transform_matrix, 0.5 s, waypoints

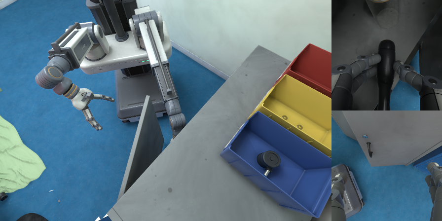R 527 -87 826, 32 47 -83, 91 -40 12, 126, tips 0 -75 146, 12 74 147, -12 74 147. L 760 217 585, 59 -5 -81, -34 -92 -20, 21, tips 0 18 145, 12 -17 147, -12 -22 147. Camera 859 177 1472, -41 1 -91, 18 98 -7
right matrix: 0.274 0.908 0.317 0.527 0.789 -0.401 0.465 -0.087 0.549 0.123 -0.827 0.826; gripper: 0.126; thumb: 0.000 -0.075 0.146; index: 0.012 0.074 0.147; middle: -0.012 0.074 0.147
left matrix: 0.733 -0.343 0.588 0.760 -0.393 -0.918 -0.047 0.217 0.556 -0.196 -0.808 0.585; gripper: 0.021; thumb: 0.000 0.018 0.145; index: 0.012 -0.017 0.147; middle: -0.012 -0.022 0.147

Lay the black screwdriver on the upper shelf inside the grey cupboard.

right matrix: 0.274 0.908 0.317 0.527 0.789 -0.400 0.466 -0.087 0.550 0.123 -0.826 0.825
left matrix: 0.763 -0.239 0.600 0.837 -0.338 -0.939 0.057 0.251 0.551 -0.246 -0.798 0.538; gripper: 0.006; thumb: 0.000 -0.002 0.137; index: 0.012 0.001 0.139; middle: -0.012 -0.005 0.140
